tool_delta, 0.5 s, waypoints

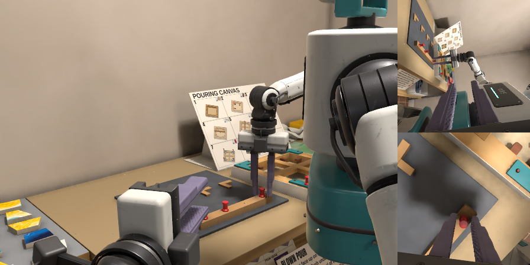R 167 415 1057, 0 100 0, 94 0 -34, 29. L -7 207 505, 32 0 95, -1 -100 0, 30. Base. Camera 458, 0 23 97, 100 2 0

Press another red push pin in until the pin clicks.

R500500496500499500471 L500500500500500500500 B500500500
